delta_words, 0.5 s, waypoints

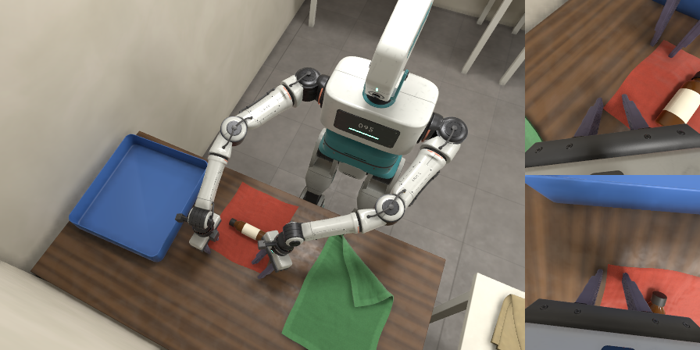R -220 1358 458, 0 100 0, 46 -1 89, 46. L -43 1354 364, -45 88 -18, -38 -1 92, 45. Base. Camera 1371, -2 87 48, 100 2 0

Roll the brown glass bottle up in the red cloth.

R down 3 tipaway 0 close 40 L right 1 down 4 tipright 1 close 10 B500500500
